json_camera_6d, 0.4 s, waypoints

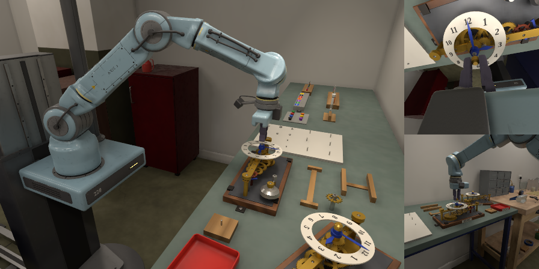R 187 2 791, 0 92 40, -43 36 -83, 13. Base. Camera 461, 0 -91 -41
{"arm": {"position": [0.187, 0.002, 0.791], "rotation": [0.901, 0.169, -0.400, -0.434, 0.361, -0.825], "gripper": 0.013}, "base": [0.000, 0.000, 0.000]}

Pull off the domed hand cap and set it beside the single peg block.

{"arm": {"position": [0.187, -0.029, 0.777], "rotation": [0.901, 0.169, -0.400, -0.434, 0.359, -0.826], "gripper": 0.000}, "base": [0.000, 0.000, 0.000]}
